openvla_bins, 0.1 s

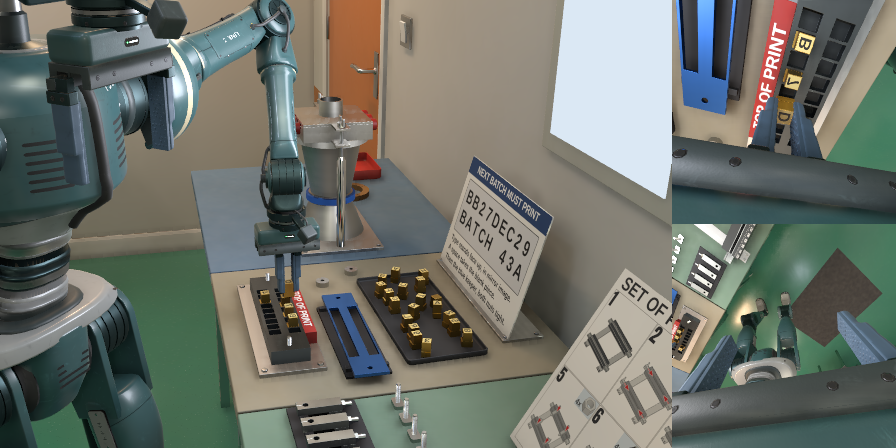R -203 -67 768, 0 93 38, -46 33 -82, 110. L -88 111 1488, 0 92 38, -97 10 -24, 15. Base. Camera 749, 0 -93 -38

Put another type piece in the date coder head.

128 128 128 128 128 128 255 127 132 130 128 129 128 1 128 128 128
